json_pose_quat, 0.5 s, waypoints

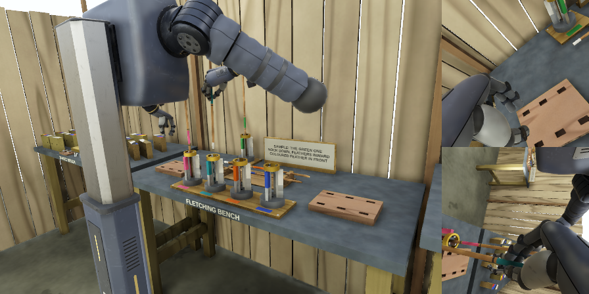R 357 35 1154, 33 67 -66, -87 48 6, 3, tips 14 37 125, 24 55 126, 6 55 125, -10 42 57, -22 42 51. L 392 405 966, 1 1 -100, -100 -6 -1, 28, tips 15 -25 125, 24 -68 126, 6 -69 126, -10 -40 66, -22 -39 60. Base. Camera -421 -744 1221, 70 67 -24, 68 -73 -6
{"right": {"position": [0.357, 0.035, 1.154], "rotation": [0.339, -0.453, 0.791, 0.231], "gripper": 0.003, "thumb": [0.014, 0.037, 0.125], "index": [0.024, 0.055, 0.126], "middle": [0.006, 0.055, 0.125], "ring": [-0.010, 0.042, 0.057], "little": [-0.022, 0.042, 0.051]}, "left": {"position": [0.392, 0.405, 0.966], "rotation": [0.006, -0.728, 0.686, -0.001], "gripper": 0.028, "thumb": [0.015, -0.025, 0.125], "index": [0.024, -0.068, 0.126], "middle": [0.006, -0.069, 0.126], "ring": [-0.010, -0.040, 0.066], "little": [-0.022, -0.039, 0.060]}, "base": [0.000, 0.000, 0.000]}

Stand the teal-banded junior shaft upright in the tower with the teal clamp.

{"right": {"position": [0.346, 0.035, 1.141], "rotation": [0.350, -0.481, 0.772, 0.224], "gripper": 0.000, "thumb": [0.015, 0.044, 0.123], "index": [0.022, 0.050, 0.124], "middle": [0.006, 0.052, 0.124], "ring": [-0.010, 0.043, 0.058], "little": [-0.022, 0.041, 0.052]}, "left": {"position": [0.393, 0.404, 0.966], "index": [0.023, -0.068, 0.125], "little": [-0.021, -0.039, 0.060]}}
